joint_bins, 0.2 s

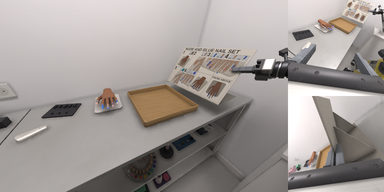R joints 37 66 15 63 -78 73 -19, 515 -580 261, 90 37 -23, 23 -84 -49, 3. L joints 77 131 -66 98 -13 86 -74, 231 467 283, 60 -71 -38, -77 -64 0, 110. Torso joints 314. Base. Head -12 30. Camera 129 -19 392, 85 -18 -50, -21 -98 0

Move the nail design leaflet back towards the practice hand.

122 127 131 150 137 135 138 0 128 128 128 128 128 128 128 255 128 128 128 128 128 128
